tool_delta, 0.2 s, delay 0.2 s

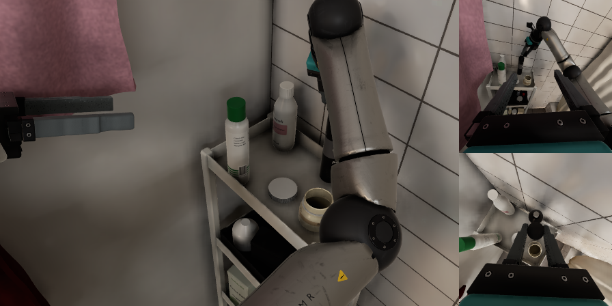R 172 462 613, 21 88 43, 89 1 -45, 32. L -149 302 393, 87 29 41, 49 -33 -81, 80. Camera 697, -3 69 72, 100 4 0

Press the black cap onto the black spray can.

R517501510500500500469 L500500500
